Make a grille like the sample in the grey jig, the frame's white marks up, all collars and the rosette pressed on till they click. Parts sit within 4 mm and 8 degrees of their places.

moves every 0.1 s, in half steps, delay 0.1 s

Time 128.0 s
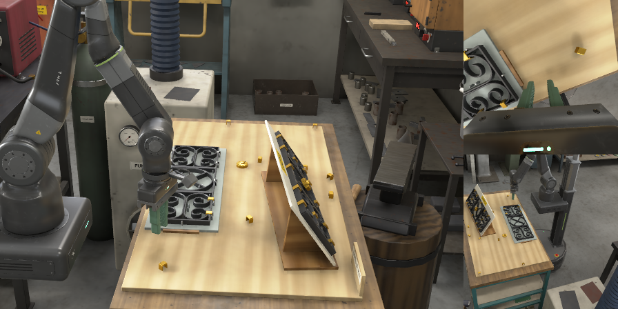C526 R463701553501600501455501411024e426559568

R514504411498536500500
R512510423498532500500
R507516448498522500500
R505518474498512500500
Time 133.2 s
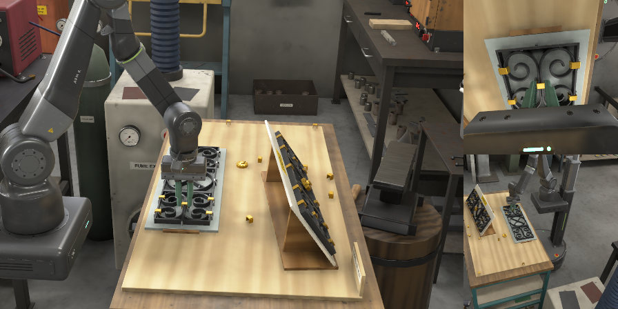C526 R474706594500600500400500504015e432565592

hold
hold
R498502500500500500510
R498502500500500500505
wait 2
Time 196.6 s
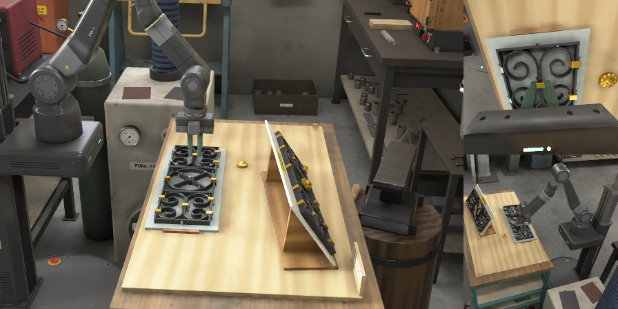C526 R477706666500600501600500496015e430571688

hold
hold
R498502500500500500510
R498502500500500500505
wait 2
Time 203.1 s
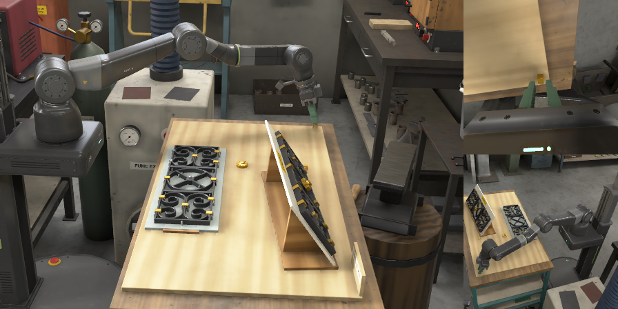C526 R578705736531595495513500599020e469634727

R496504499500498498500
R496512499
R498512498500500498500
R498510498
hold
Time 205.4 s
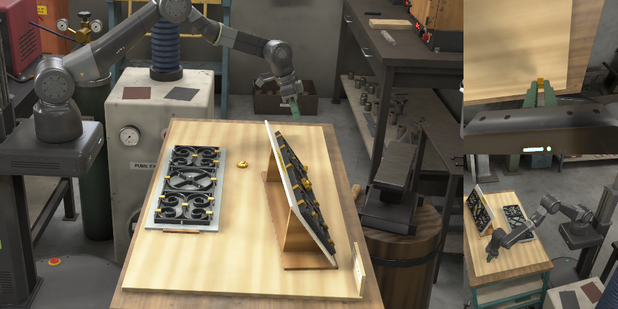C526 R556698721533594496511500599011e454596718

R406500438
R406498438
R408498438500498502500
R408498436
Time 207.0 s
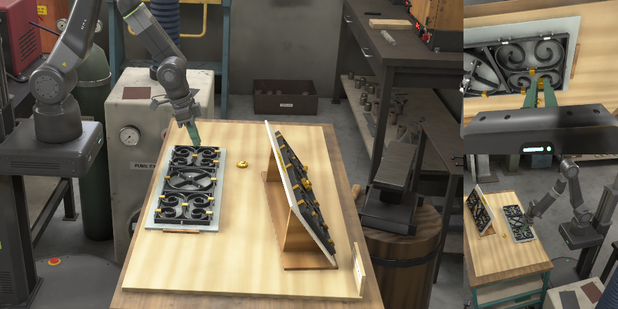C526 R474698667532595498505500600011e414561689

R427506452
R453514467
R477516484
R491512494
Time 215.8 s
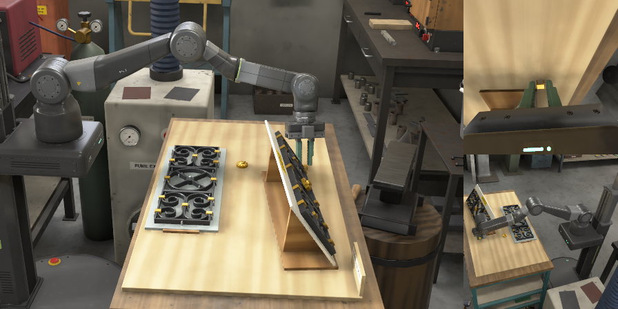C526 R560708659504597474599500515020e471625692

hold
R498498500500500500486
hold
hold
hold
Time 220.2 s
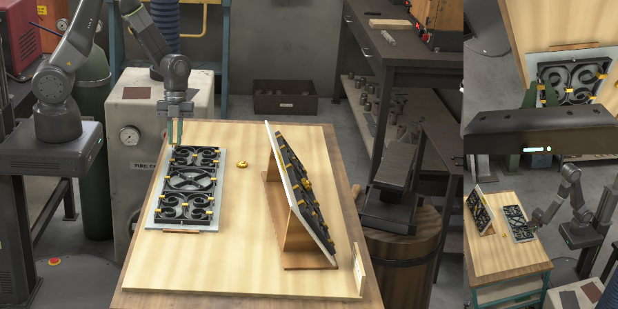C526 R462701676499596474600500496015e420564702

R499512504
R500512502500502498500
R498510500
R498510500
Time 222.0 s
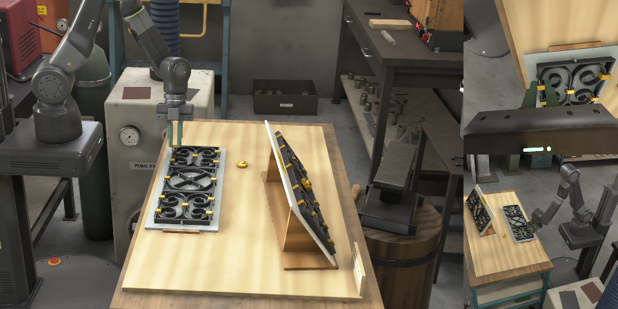C526 R462703676499597474600499496015e422565701

R500504502
R500504500
R498506500
R498508500
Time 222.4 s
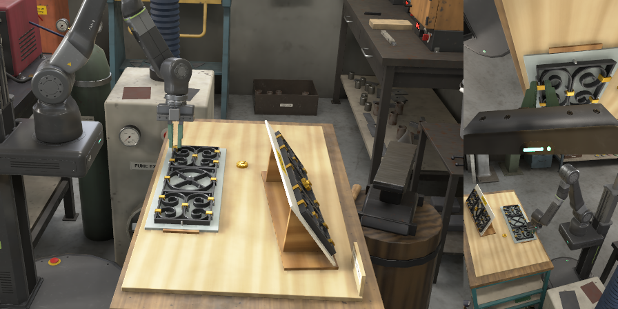C526 R462704676499596474600500496015e423566702

R498506500
R498504500
hold
hold
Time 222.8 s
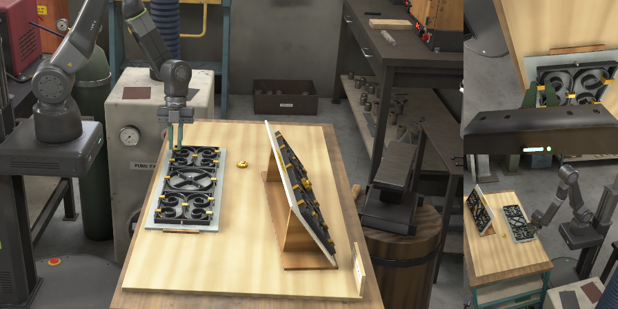C526 R462706676499596474600500496015e424566702

R500500500
hold
R500500500500500500510
R500500500500500498506
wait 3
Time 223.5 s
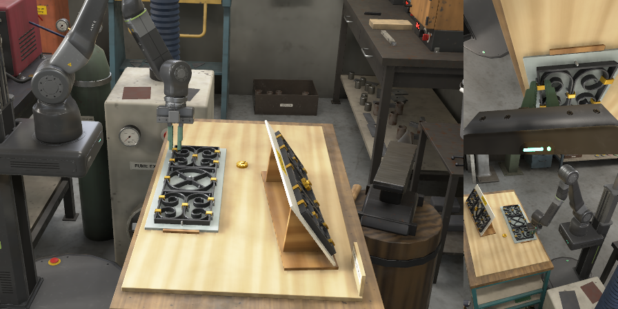C526 R462706676499597474600500496020e424566702

hold
hold
hold
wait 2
R496492499
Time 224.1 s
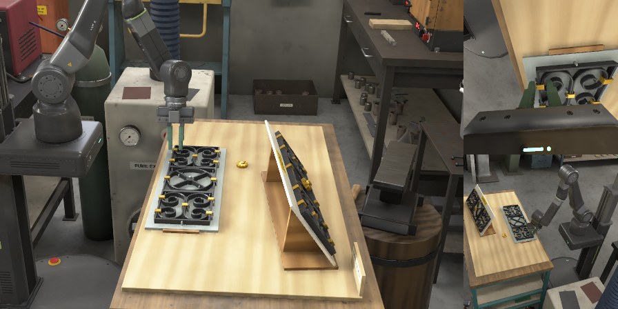C526 R462706676499597474600500496021e424566702

R496486499504500501500
R498488500514500501500
R498494498526500501500
R499496496533500500500
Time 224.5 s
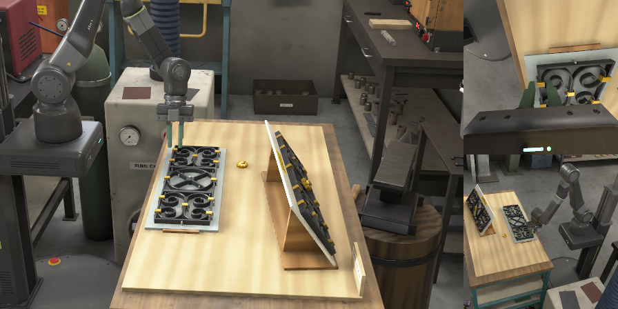C526 R462704676499599484600501496021e421564699

R501496494533500498500
R513498496521500498500
R523500498
R516508501
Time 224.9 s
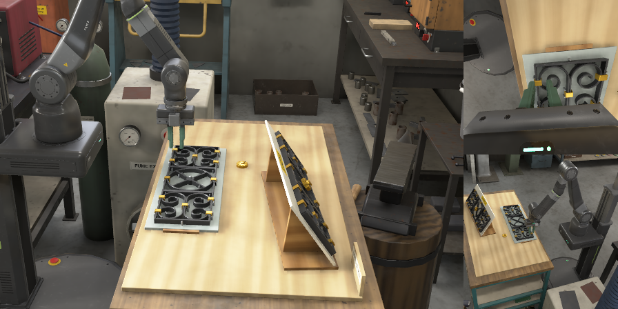C526 R465704675500600500600500496021e421565693

R504514501
R498520500
R498526500
R498528500
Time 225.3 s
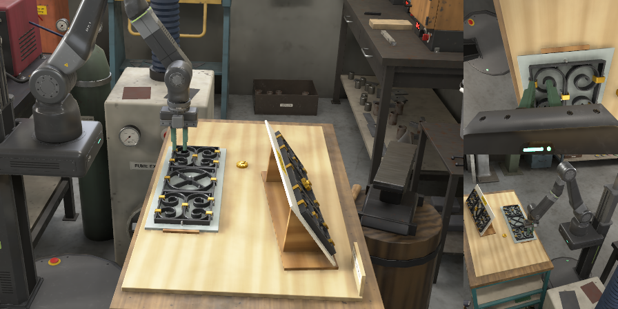C526 R465705675500600500600500496021e424566693

hold
R498526500500500500500
hold
R498524500
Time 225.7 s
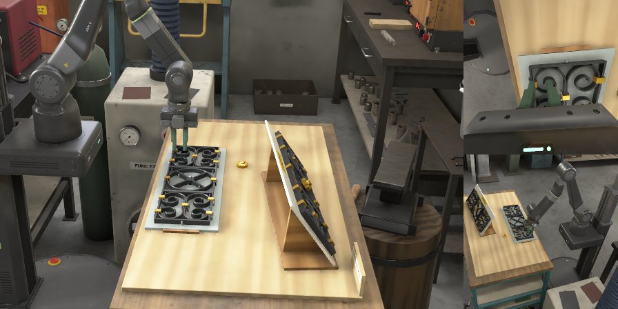C526 R465705675499600500600501496021e424566693

R498512500
R502498498500502498500
R524484492500508498500
R554472485498516498523
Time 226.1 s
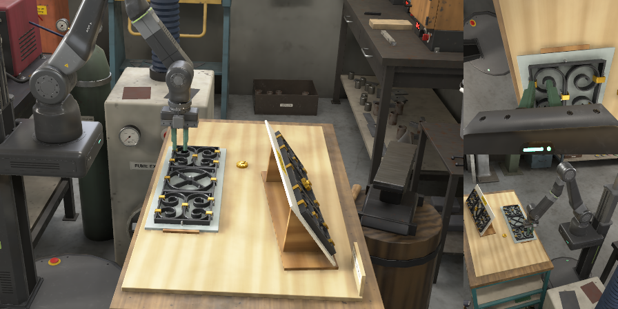C526 R468704674499600500600501494021e423566693

R575480479498524498500
R588492475500528500500
R594498473500528500500
R596500473500528498500
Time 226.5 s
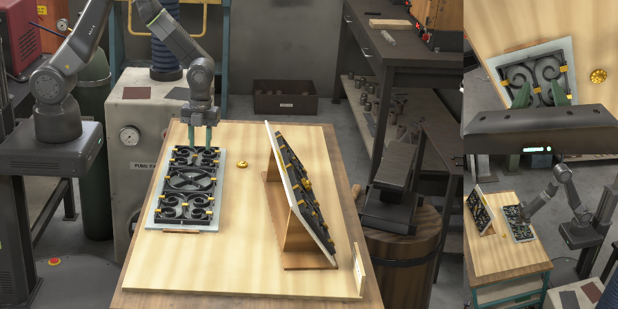C526 R487701669499600500597501474044e431571690

R594500473500528498500
R590500474500526500500
R582504476498524500500
R569510480498520498500
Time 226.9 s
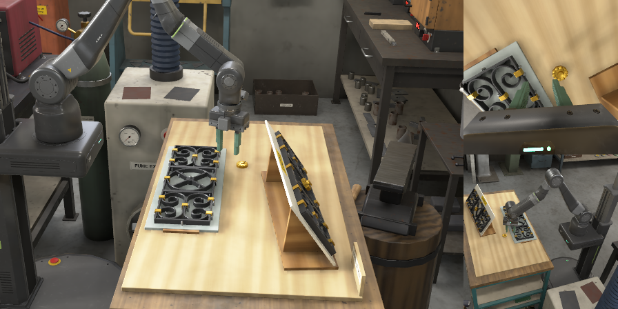C526 R507702663499600500589501455044e443581687

R541514489500514498500
R517516495500508498500
R504512499
hold
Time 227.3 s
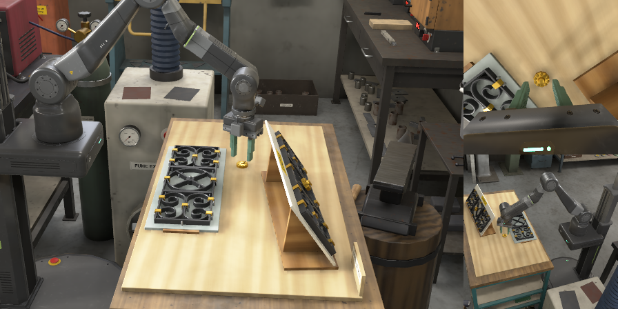C526 R513705661500600500586500449044e447585686

R500500502500500500500
R498498502
hold
R498498500
R498500500
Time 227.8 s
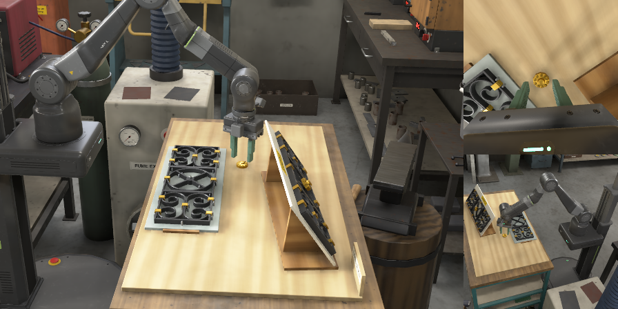C526 R513705661500600500586500449044e447586686

R500508500
R500516500
R500518502500498498500
R498518502
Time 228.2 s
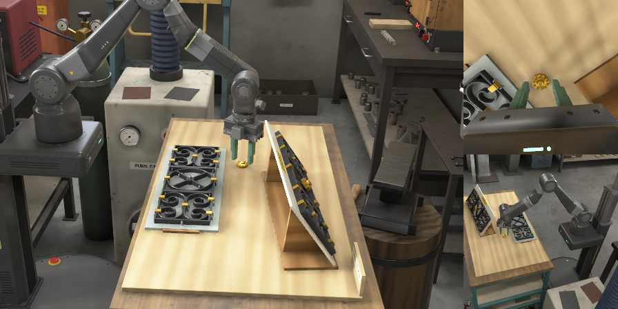C526 R513708661500600500586500449044e449587686

R498514500
R498508500
R498502502
R498500502
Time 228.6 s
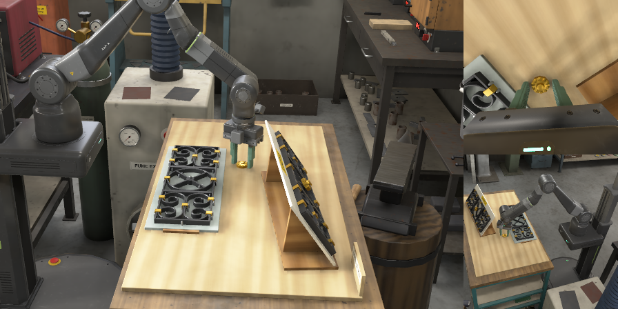C526 R513710662500600500586500449044e450588686

hold
R498498500498500500477
hold
R498498502500500500500
hold
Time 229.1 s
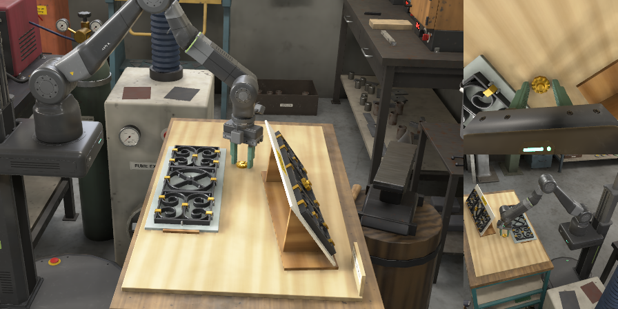C526 R513710662500600500586500449034e449588686

hold
hold
R500484500
R496468497
R482454487
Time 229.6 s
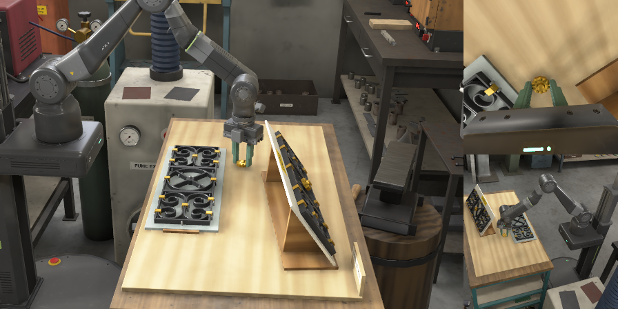C526 R513707661500600500586500449034e448586686

R463452471
R444464453
R430480440
R422490435500502500500
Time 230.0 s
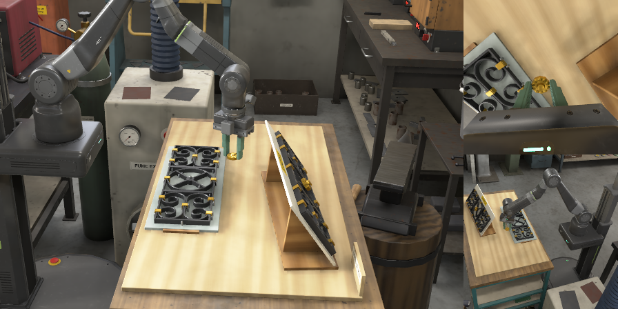C526 R500700650501600500586499449034e439579681

R420492435500504500500
R422494435500510502500
R424494437500514502500
R431498445500514502500
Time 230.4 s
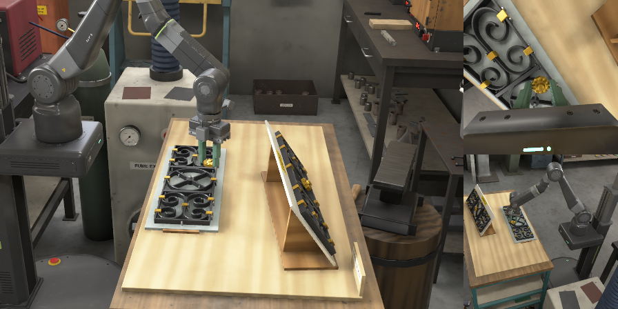C526 R485699637500600500583500444034e431574673

R442500453500512502500
R461508470498508502500
R480512486498504500500
R492508497500502500500
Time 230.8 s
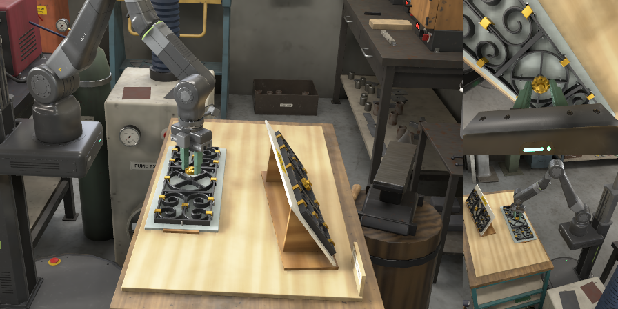C526 R476701630500600500579500438034e428573669

R496502499
hold
hold
hold
hold
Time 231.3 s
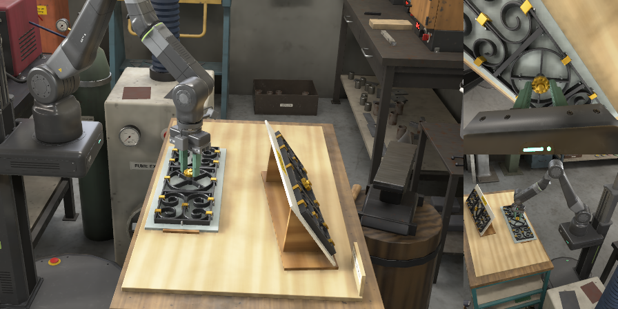C526 R476701630500600500579500438034e428573669

hold
R499498504
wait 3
R498504502
R498508502
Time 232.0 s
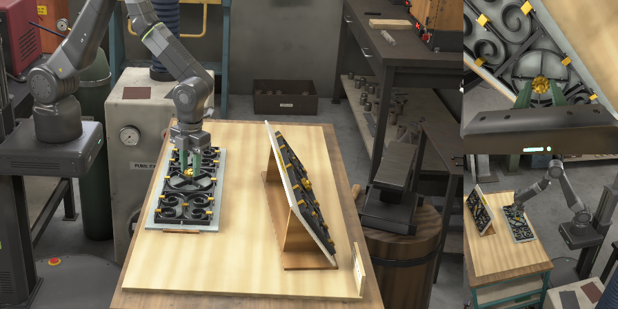C526 R476701630500600500579500438034e429573669

R498510502
R498508502
R498508502
R498506502
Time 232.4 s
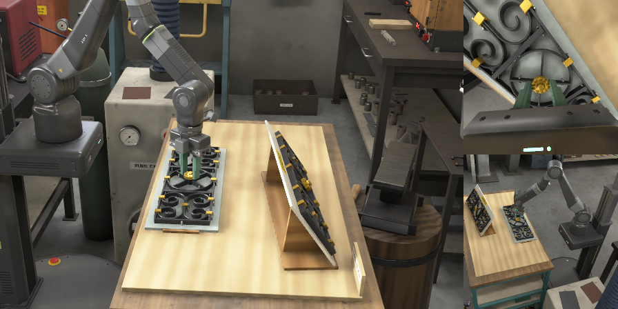C526 R476704630500600500579500438034e430574668

hold
R498502502
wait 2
R498502502500500500510
R498502502500500500506
hold
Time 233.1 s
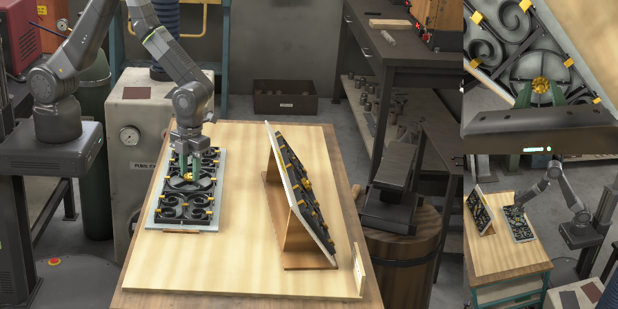C526 R476704630500600500579500438034e430575668

hold
hold
hold
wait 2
R500480502
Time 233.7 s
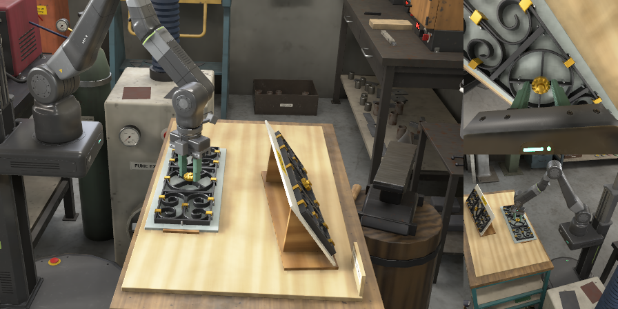C526 R476705630500600500579500438040e430575668

R500466502500500500467
R498474502
R498490502
hold
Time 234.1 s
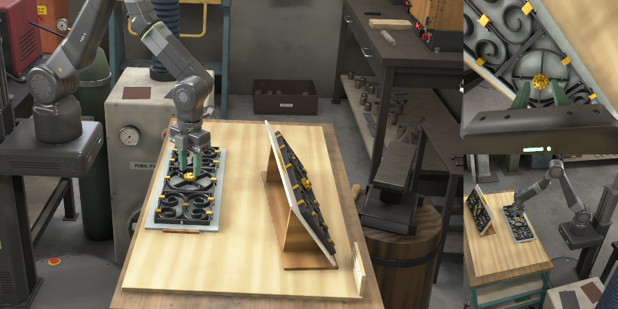C526 R476700630500600500579500438037e428573669

hold
hold
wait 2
R500506502
R500514502
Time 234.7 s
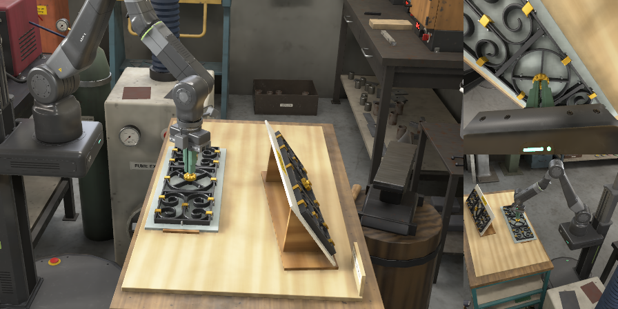C526 R476700630500600500579500438004e428573669

R498522502
R498526502
R496526501
hold
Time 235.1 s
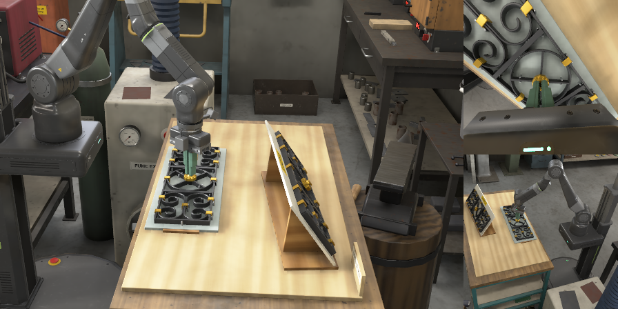C526 R476702630500600500579500438004e429573669

hold
R496514501
R496498501
R496468501
R496436501500500500540
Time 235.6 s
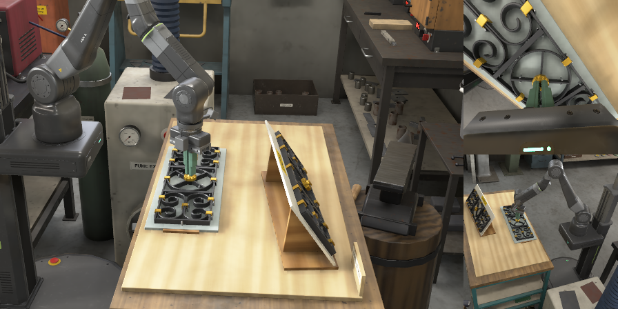C526 R476701630500600500579501438004e427572669

R484418501500500500540
R469416502500500500540
R455420504500500500540
R442428504500500500540
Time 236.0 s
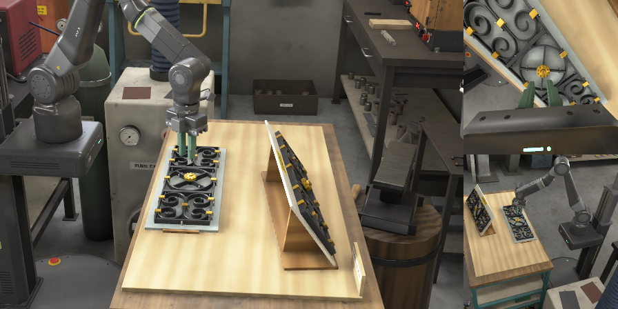C526 R470682630500600500579500438044e414563674

R442442504500500500536
R451454503
R465468504
R479480502
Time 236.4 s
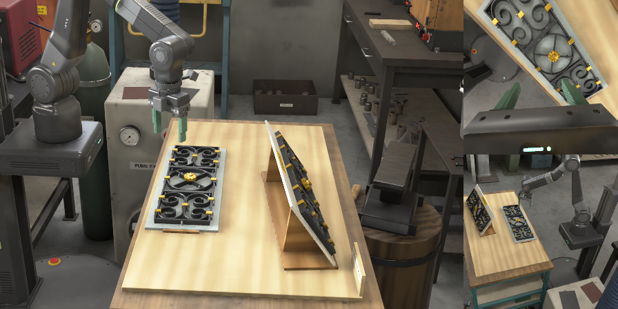C526 R460671631500600500579500438080e402557678

R489492502
R496498501
hold
hold
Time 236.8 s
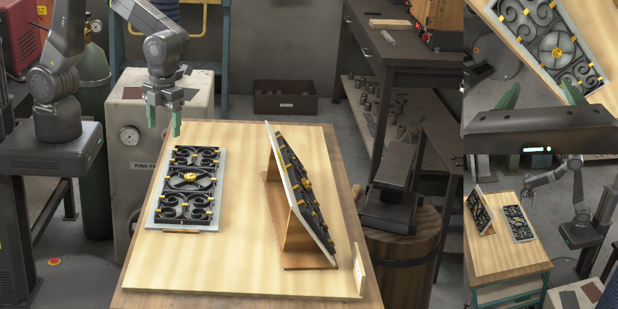C526 R458670631500600500579500438080e401557679

hold
hold
hold
hold
